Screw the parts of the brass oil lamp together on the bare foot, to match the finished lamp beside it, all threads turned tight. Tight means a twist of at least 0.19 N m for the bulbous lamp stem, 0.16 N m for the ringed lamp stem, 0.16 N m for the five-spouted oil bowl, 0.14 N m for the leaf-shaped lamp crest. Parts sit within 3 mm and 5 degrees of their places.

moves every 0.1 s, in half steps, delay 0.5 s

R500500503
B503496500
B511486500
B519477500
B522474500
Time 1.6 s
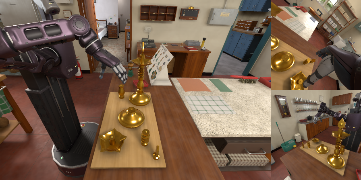C533 R482560364500600500599500485080t513490603i518589604m503590605r489590602l476588586e400528336

B517481500
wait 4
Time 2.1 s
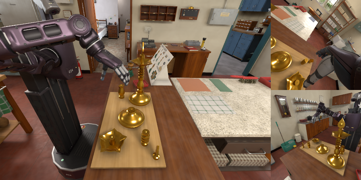C533 R486560357500600500599500485080t513490603i518589604m503590605r489590602l476588586e403528331

hold
hold
hold
hold
hold
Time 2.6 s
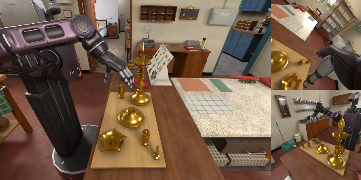C533 R489559354500600500599500485080t513490603i518589604m503590605r489590602l476588586e407528326

hold
hold
hold
Ri501500500r500487501l500496502
Ri502500500m501500500r500463494l502476506
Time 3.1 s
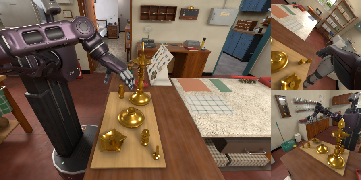C533 R489560353500600500599500485080t513490603i518589604m503590605r489590602l476588586e407528325

Rm502500500r502448471l505451493
Rr502460456l506451469
Rr502483464l504472462
Rr501497484l501494472
Rl500500491
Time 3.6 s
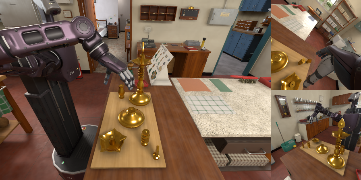C533 R489560353500600500599500485080t513490603i518589604m503590605r489582603l476585587e407528325

Rr500500496l501500496
R500500507503500500500l500500498
R500500517507502500500r500500498
R500498534517502500500r500500499
R499496554528504502500e506492505
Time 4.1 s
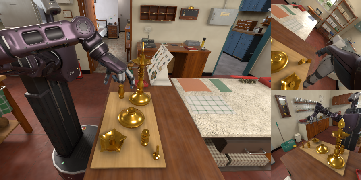C533 R489560353500600500599500485080t513489603i520589604m505590605r492534559l482532552e407528325

R498496574539508504500e507488507
R495492594550512509500e509486509
R491486609561516514500e512486511
R487480621570520519500e514484512
R483472632580526527500e518484515
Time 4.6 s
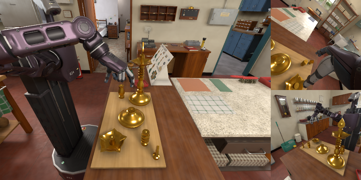C533 R489560357500600508599502484080t513489603i520589604m505590605r492534556l482532551e407528326

R478462640588532538500e519482516
R477452641594538551500e523482518
R478444635595542563500e524480520
R482440627597548579500e526480523
R488440616596552592500e526478526
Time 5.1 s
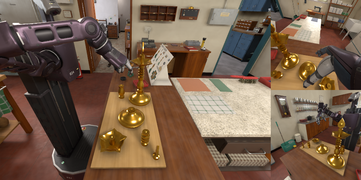C533 R487557384494584554595522477080t513489603i520589604m505590605r492534556l482532550e410524328

R496446603594556603500e526480526
R506454589589560613500
R513470574583562622500
R519490562577564631500
R521512551574566636500
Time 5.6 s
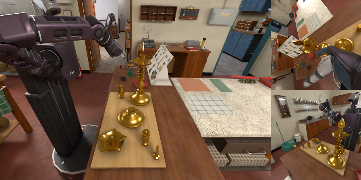C533 R482542418497516599559580488080t513489603i520589604m505590605r492534556l482532550e416518334

R519534541568568638500
R512554531559568637500
R501568526553570634500
R489576520543570628500
R479584515537572623500e522486536
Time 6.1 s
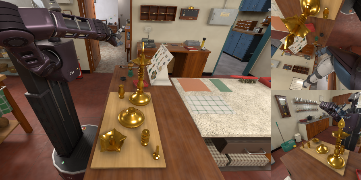C533 R487533436560477577473584547080t513489603i520589604m505590605r492534556l482532550e423513342

R468584510530572613500e522492531
R459582504525570605500e521494529
R454576501519566594500e515492529
R451568500511562582500e514492527
R450558498506558571500
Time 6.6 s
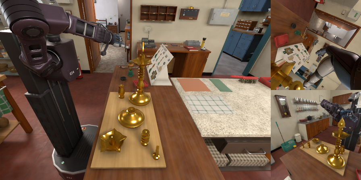C533 R488553441582552526472497596080t513489603i520589604m505590605r492534556l482532550e431508353

R453548499502550559500
R461538496500542549500
R469528497499532537500
R477518499498522526500
R486510500498512514500
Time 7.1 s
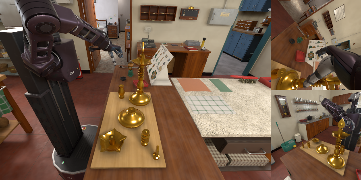C533 R477571440534594505532483593080t513489603i520589604m505590605r492534556l482532550e435507358

hold
hold
R500500503500500500500
hold
Rt500501500i500499500m500499500
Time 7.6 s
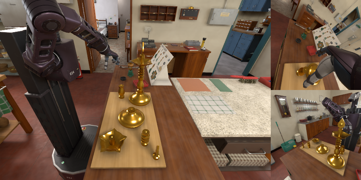C533 R468579439501600500561499579080t513489603i520589604m505590605r492534556l482532550e436506362

R500508503t500505501i500492501m500495500
R500520503t500504501
R505538504t500507501i500494501m500495500
R511556505i500498500m500495500
R525576507t500505501i500498500m500498500
R536588509t500515501i500492500m500493500r500500498l501501498
R546586509t500505500i500498500m500497500r500500499l500500499
R546574509502500499500t500513500i500494501m500493500r500500498l500500498
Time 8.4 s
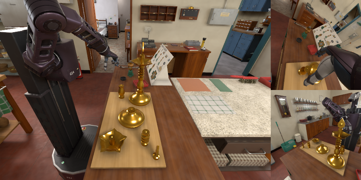C533 R467582439500600500562500578077t513493604i520581605m505585605r492534556l482532550e439507363

R540556508t500492499i500505500m500502500r500500501l500500501
R532540507
R523528506
R516518506
R510508503e505504507
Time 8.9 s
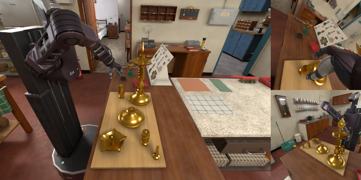C533 R475601440499600500562501578058t513506605i520576606m505578605r492534555l482533549e453522366

R502502503
hold
hold
hold
hold
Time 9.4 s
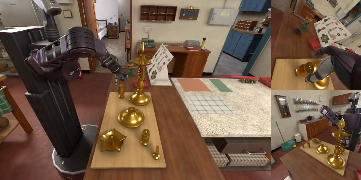C533 R482609441500600501562500578069t513499605i520580606m505580605r492534555l482533550e457529368

hold
hold
R498500504
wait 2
Rt500501500m500499500
R498504501t500505500i500496500m500495500
R497510500
R499518498499502498500t500504500i500496500m500495500
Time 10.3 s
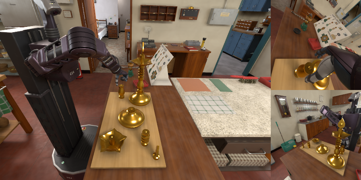C533 R482609442500600501562500578069t513499605i520580606m505580605r492534555l482533550e457528368

R499524498t500504500i500496500m500495500
R497526500t500504500i500496500m500495500
R498524501t500504500i500496500m500495500
R498518501t500504500i500496500m500495500
R500512503t500504500i500496500m500495500
R500506503t500504500i500496500m500495500
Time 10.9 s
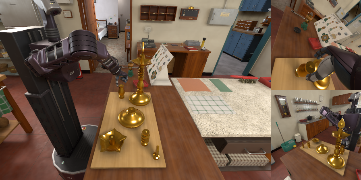C533 R482613441500600500563500578058t513504605i520575606m505574605r492534555l482533550e459532367

Rt500504500i500496500m500495500
Rt500504500i500495500m500495500
Rt500504500i500495500m500495500
Rt500504500i500495500m500495500
Rt500504500i500495500m500495500
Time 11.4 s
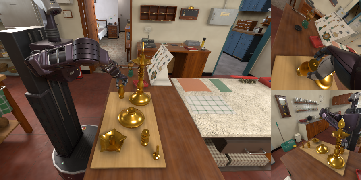C533 R482617441500600500563500578046t513509605i520569606m505567605r492534555l482533550e460536366

Rt500499500i500494500m500500499
Ri500494500
Rt500507499i500497499m500496499
Rt501518497i499494498m500491498r500500498l500500498
Rt501518496
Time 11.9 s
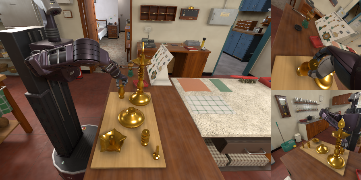C533 R482617441501600500563500578035t513514605i519562606m505560606r492534555l482533550e460537366

Rt502519496i499492498m500491497r500500497l501500498
Rt502520496i499491498m500490497l501501498
Rr500500498
R498498501r500500498l500500498
R498494501t502520495r500500498l500500498
R498486501
R498478504t502521495i499490498m499488496r500500498l500500498
R498470504t502523494i499488497m499487495r500500498
R497466502t502526492i499487496m500486494l500501498
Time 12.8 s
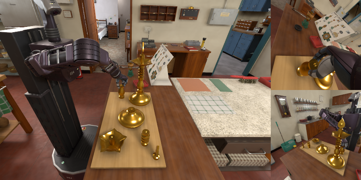C533 R482617441501600500563499578031t513516605i520560605m505559605r492534552l483534547e460537366

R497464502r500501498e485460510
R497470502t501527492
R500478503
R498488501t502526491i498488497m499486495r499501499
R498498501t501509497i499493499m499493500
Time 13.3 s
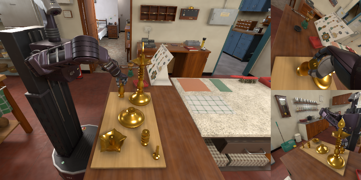C533 R482614441500600500563500578031t514516605i520560605m505559605r492534549l482534544e459534367

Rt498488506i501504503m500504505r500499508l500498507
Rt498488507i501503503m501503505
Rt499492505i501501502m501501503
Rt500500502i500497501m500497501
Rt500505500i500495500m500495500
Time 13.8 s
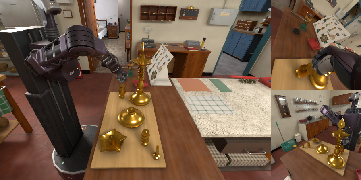C533 R482608441501600500563499578000t514540598i519548602m505546600r492535547l482535543e457527368

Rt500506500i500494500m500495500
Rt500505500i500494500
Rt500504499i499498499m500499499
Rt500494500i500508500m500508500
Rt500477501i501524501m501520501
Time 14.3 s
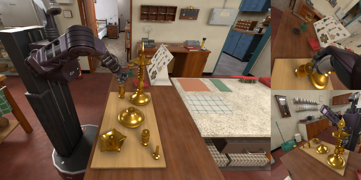C533 R482608441501600500563499578005t513530605i520549606m505546605r492534555l482533550e457527368

R501502502t500465500i501532500m500534500
R503504500t500470499i500527499
R502504499m499518498
R502502499i499506499m499507499
R500502500
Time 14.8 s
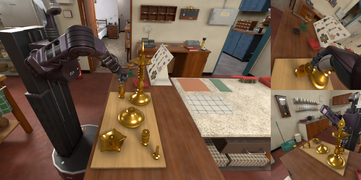C533 R482608441501600500563500578000t513535605i520545605m506545605r492534555l482533550e457527368

R501502502
hold
R500502503498498501500
R498500501
R498500501500500500500
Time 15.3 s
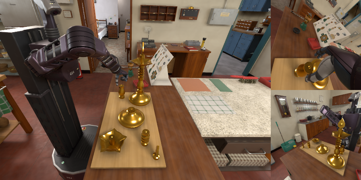C533 R483609441501600500563499578068t513499604i520579605m505579605r492534555l482533550e457528367

hold
hold
hold
R500504503t500506500i500494500m500495500
R500512503
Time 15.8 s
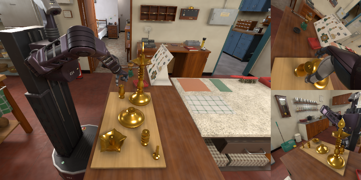C533 R483609440500600500562500578069t513498604i520580605m505580605r492534555l482533550e457527368

R498520501t500506500i500494500m500495500
R498524501t500506500i500494500m500495500
R497524502t500506500i500494500m500495500
R498524504t500505500i500494500m500495500
R500520503t500505500i500495500m500495500
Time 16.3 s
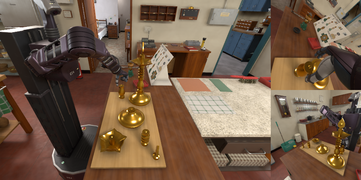C533 R483610440500600500562500578064t513501604i520577605m505578605r492534555l482533550e457528367

R500514503t500505500i500495500m500495500
Ri500495500m500495500
Rt500504500i500495500m500495500
Rt500504500i500495500m500495500
Rt500504500i500496500m500495500
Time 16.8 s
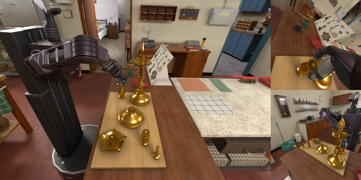C533 R483616440500600500562500578047t513509604i520567605m505570605r492534555l482533550e460534367

Rt500499500i500501500m500495500
Ri500501500m500495500
Rt500506499i500497499m500498499
Rt501516497i499491498m500494497r500500498l501500498
Rt501517497
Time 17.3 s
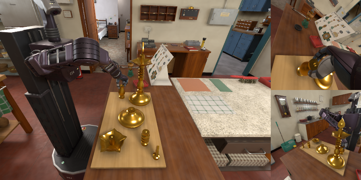C533 R483617441500600500562500578035t513514604i520561605m505562605r492534555l482533550e460536366

Rt501518496i499491498m500492497r500500497
Rt502518496l501500498
Rt502519496i499490498m500491497r500500498
Rr500500498l500500498
Rr500500498l500500498
hold
Rr500500498l500501498
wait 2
R498496501m500491498r500501499l500501499
R498494501
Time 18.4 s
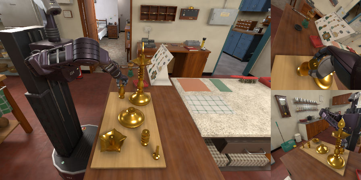C533 R483617441500600500562500578031t513516604i520560605m505560605r492534550l482533545e460536366

R498488501
R500480503t502521494i498489497m500490496r499501499l500501499
R500470503t502524494i498487497m500488496
R498466504t502526492i498486496m500487495
R497464502r500501499
R497470502e487466509
R498478501
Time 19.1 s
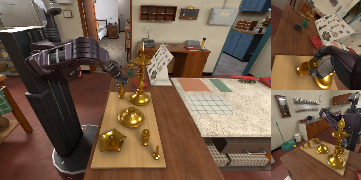C533 R483616440500600500562500578031t513516604i520560605m505560605r492535548l482535543e460536366

R498484501
hold
hold
hold
R497486502
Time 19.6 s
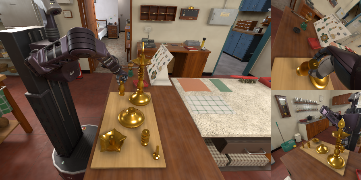C533 R483609440500600500562500578030t513516604i520560605m505559605r492536547l482535542e457529367

R495474496
R493460483500496500500
R489452464500490500500e460464467
R486446439500482500500e447480432
R486446417500474500500e441518392
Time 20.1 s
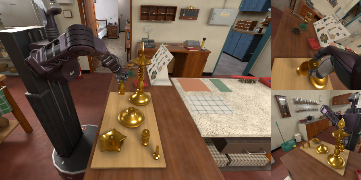C533 R483608440500600500562500578030t513516604i520560605m505559605r492536547l482535542e456527367

R491452404498468501500e441552378
R498458399498462501500e444574385
R512466399500460503500e453578408
R526472401501458502500e467572435
R545480407501458502500e490560465
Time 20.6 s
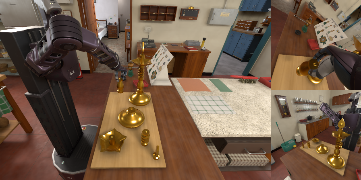C533 R481598431500600500556500583030t513516604i520560605m506559605r492536547l482535542e449520360

R560486414500460500500e513548491
R565496430498464501500e529536509
R560504443498470501500e535528519
R550510460498476501500e533518523
R538514471499480498500e530512523
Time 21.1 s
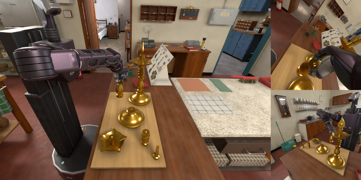C533 R484590406500600501527499596030t513516604i520560605m506559605r492536547l482535542e437535336

R525516483e520510515
R515516490e510508508
R505512497e505504504
R500506500
R498500501
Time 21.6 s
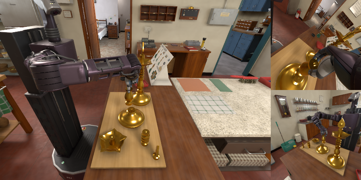C533 R500591390499600501499499600030t513516604i520560605m506559605r492536547l482535542e444545338

hold
hold
hold
R497496502
R495498503498500501500
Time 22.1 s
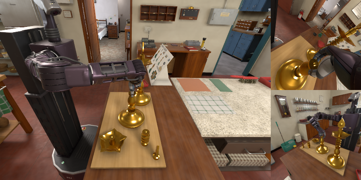C533 R502595388500600501498499600030t513516604i520560605m506559605r492536547l482535542e445546339

hold
R497498502
R497500502
R497504502
R498504504
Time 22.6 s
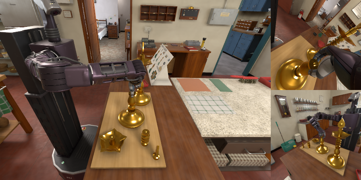C533 R502595388500600500498500600030t513516604i520560605m506559605r492536547l482535542e445546339

R498502504
R498500504
R500500503
R500500503500508500500
R498500501500522500500
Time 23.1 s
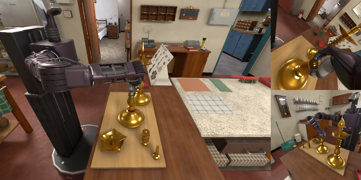C533 R502596388499600500498500600030t513516604i520560605m506559605r492536547l482535542e445547339

R498500501499542498500
R498500501497562500500e462478473
R500500500498584501500
R500500500500598500500e455442485
R500500500502596499500
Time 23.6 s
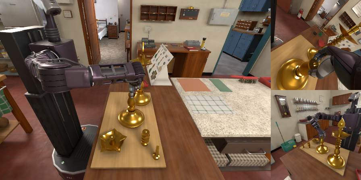C533 R502597388499600500501500600030t513516604i520559605m506559605r492536547l482535542e445547339

R500500500502584499500
R500500500500576500500
R498500501498574501500e501446529
R498500501498574501500e506486513
R500500500500576500500e514520500
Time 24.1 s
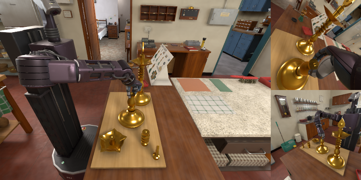C533 R502597388499600500566501575030t513516604i520559605m506559605r492536547l482535542e435537334

R500498500500574500500t504526492m499488496e522536497
R500496500499572498500e528530505
R500494500499558498500
R498492501500540500500
R498492501500522500500
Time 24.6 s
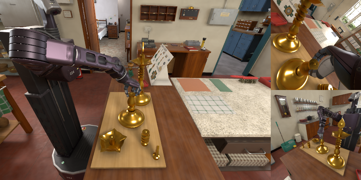C533 R502597388499600500596501528030t512516604i520559605m506559605r492536547l482535542e434526339

R498490501500512500500
hold
hold
R500492503500496500500t502522494i499489497m500491497
R500494503500488500500t500509499i500496499m500497499
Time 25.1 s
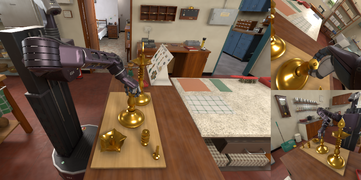C533 R502597388499600500598501479030t514516604i520559605m505559605r492536547l482535542e440531341

R500496503500468503500t500499500i500501500m500501500
R500496503500446507500t500497500i500503500m500503500
R500500503499424516500t499496500i500505500m500505500
R500504503496410522500t499494500i500508500m500509500r500500501l500499501
R501506504493400525500t499496500m500507500r500498505l500498504e513536494
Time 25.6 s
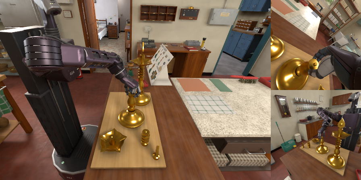C533 R502597388499600500598501480031t514515605i520560605m505559605r492536547l482535542e440531341

R500506507488392525500t499499500i499503500m500504500r500499504l500499503
R499506508482384523500r500499506l501499505
R497506510478378518500m500499500e552524539
R496504508481378511500r500499504l500500502e546514541
R493502505489380505500t500501500r500500502l500500501e535504536
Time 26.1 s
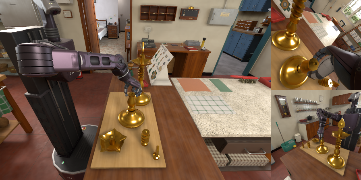C533 R502597388488599495593513533044t514510605i520567605m505567606r492536547l482535543e437534337

R492500503494380502500r500500501l500500501e526484538
R493500500497378500500e523474540
R496498501500380500500l500500501e521468544
R496498501500380500500e518470543
R497498500500388500500e514470541
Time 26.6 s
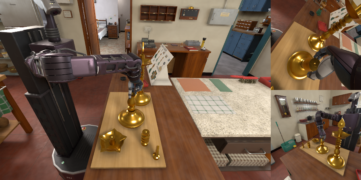C533 R502598388492594468522533592046t513510605i520568605m505568606r492534555l482533548e447541343

R497498500500402500500e510468539
R497498500500430500500e506468533
R497498500500464500500
R498500501
hold
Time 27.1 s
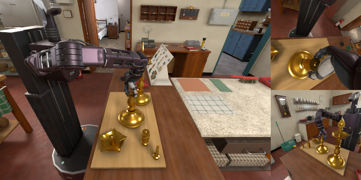C533 R502598388524594476433534566045t513510605i520568605m505568606r492534555l482533550e453536353

hold
R498498504499502498500t500506500i500494500m500494500
R498498504499504498500t500512500i500488500m500488500
R497498502500508500500t500512500i500488500m501489500
R498498501500512500500t500506499i500498500m500497499
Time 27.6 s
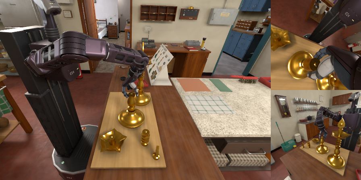C533 R502598388531594488412533534045t513510605i520568605m505568606r492534555l482533550e454530359

R500500503500532500500t501516496i499497499m500493497r500500498l501500498
R501500504499554498500t502525491i499492497m500489494e493492497
R501500504499584498500t503523493m500488495r500500497e490498485
R502500506499606498500t503524492i499491497m499486495l500500498e485508469
R502498506500620500500r500500498e480516458
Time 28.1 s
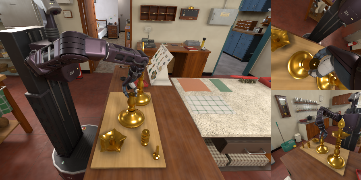C533 R501598388531594487414534537031t513516605i520559606m505561607r492534555l482533550e454530359

R502498503500622500500t503517496i499495499m499489497r500500498l500500498e479518456
R502498503499622498500t503516496m500490497r500500498l500500498e476516458
R502500503499622498500r500500498e476506466
R502500503499622498500r500500498l500501498e477498474
R503500500498622501500t502518495i499494499m499489497r500501498e480490482
